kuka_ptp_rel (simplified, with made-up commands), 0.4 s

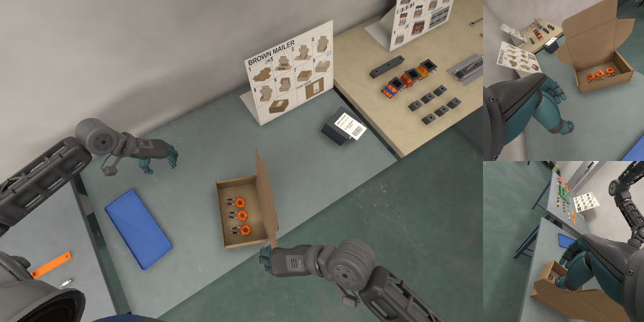R joints 26 54 -68 128 74 -57 -70, 243 -71 1045, 14 14 -98, -57 82 4, 28, tips 15 25 124, 21 69 125, 4 69 126, -12 69 122. L joints -35 50 15 120 69 -63 -29, 326 361 1036, -19 -2 -98, -76 63 14, 51, tips 15 -14 124, 21 -80 126, 4 -80 126, -13 -80 121. Torso joints 598. Base. Head 26 69. Camera 210 24 1737, 33 16 -93, 44 -90 0

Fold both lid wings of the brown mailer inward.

R: PTP_REL {A1 0.32, A2 0.29, A3 0.08, A4 -0.17, A5 -0.38, A6 -0.69, A7 0.37}
L: PTP_REL {A1 0.05, A2 0.03, A3 -0.01, A4 -0.03, A5 0.02, A6 -0.01, A7 0.00}
L: GRIP(51.0)
